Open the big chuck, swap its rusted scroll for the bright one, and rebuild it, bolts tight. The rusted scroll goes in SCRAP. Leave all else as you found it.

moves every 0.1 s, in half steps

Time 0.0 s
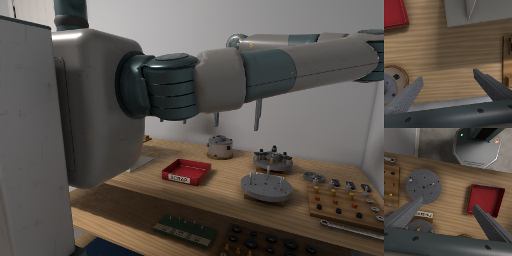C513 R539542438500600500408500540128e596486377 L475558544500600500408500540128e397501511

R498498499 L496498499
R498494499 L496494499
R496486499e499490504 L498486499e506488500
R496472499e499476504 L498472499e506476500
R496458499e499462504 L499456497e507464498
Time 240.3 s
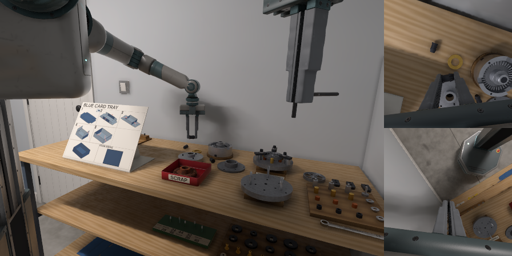C513 R540508330500600499458500591005e518444248 L504576534500600500600500502030e427474541

L620482456
L600502463
L568522474501498498500
L542530484
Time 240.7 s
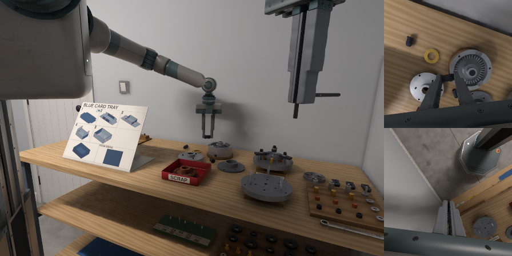C513 R540509330500600499458500591005e518444248 L522575528499600500600501503030e444476536

L520534493
L508530497
L501520498
hold
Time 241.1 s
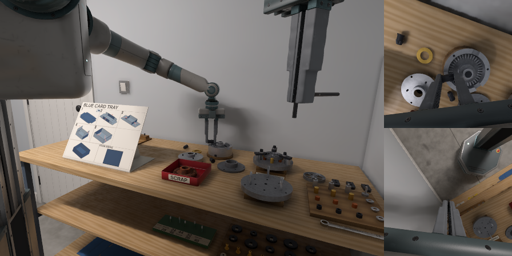C513 R540508330500600500458500591005e518444248 L526581526500600500600500504030e447480534

hold
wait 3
L496498500
hold
hold
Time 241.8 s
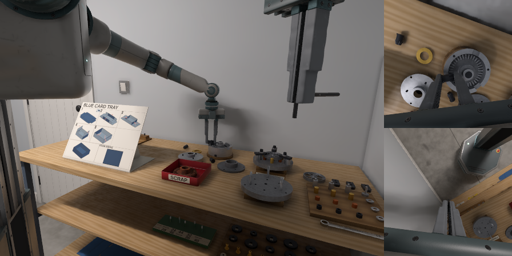C513 R540509330500600500458500591005e518444248 L526581526500600500600500504030e447480534

hold
L498504499
L498510499
L498514499
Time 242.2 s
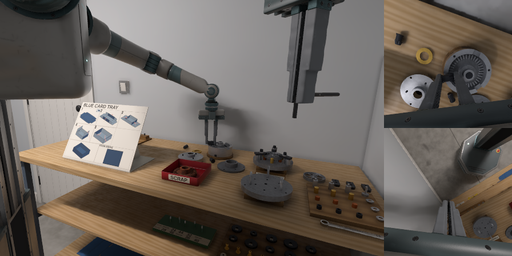C513 R540509330500600500458500591005e518444248 L526582526500600500600500504030e447480533

L498516499e511504494
L498514499
L498512499
hold
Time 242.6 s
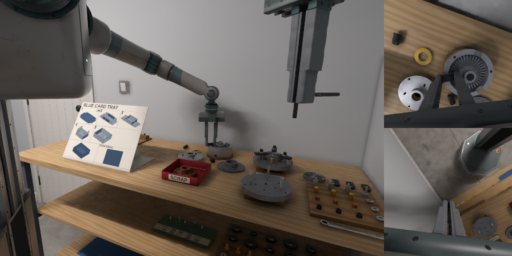C513 R540509330500600500458500591005e518444248 L526585526500600500600500504030e448481533

hold
hold
L496500499500500500510
L496500499500498500504
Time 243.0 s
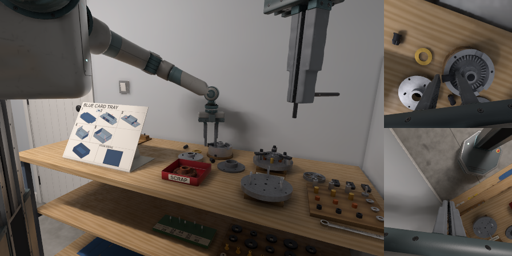C513 R540508330500600500458500591005e518444248 L525585526500600500600500504040e448481533

L498496499
L500480500
L499462497500506500500
L499444487500528500500
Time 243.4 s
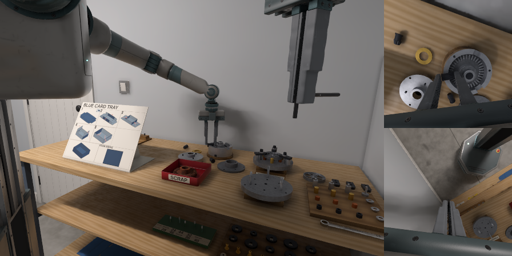C513 R540509330500600499458500591005e518444248 L526582526500600500600500503034e447480533

L495440468500558500500
L496452438500592500500
L494474410500614500508e522484493
L495506395500626500500e531498486
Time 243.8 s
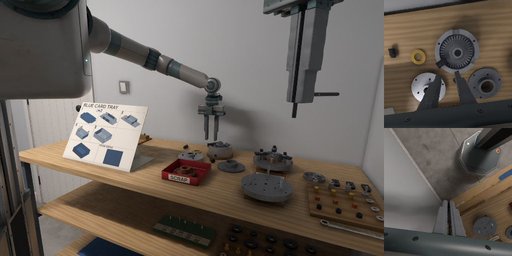C513 R540508330500600499458500591005e518444248 L525575515500600500588500452042e447476534

L494534397500626500500e538512480
L496556421500616500500e536524478
L496564449500598500500e532530478
L497560475500566500500e520534482
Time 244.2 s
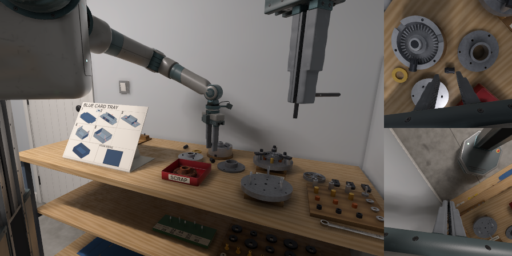C513 R540509330500600500458500591005e518444248 L525584503500600501540501408042e453478531

L495550490498536499500e514530486
L497530497498514499500e508522490
hold
hold
